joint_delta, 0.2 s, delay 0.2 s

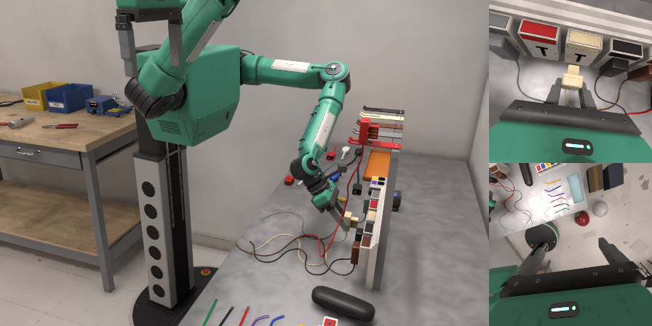R joints 140 -6 92 86 40 97 98, 393 -587 1420, 0 0 -100, 0 -100 0, 110. L joints 91 2 -125 92 46 -69 120, 622 -41 884, 64 9 -77, 13 -99 0, 34. Torso joints 703. Base. Camera 886 -1160 1535, -45 81 -38, 88 48 -1

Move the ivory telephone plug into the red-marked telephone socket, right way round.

R499500501502501498499500 L512562480563467507515466 T502
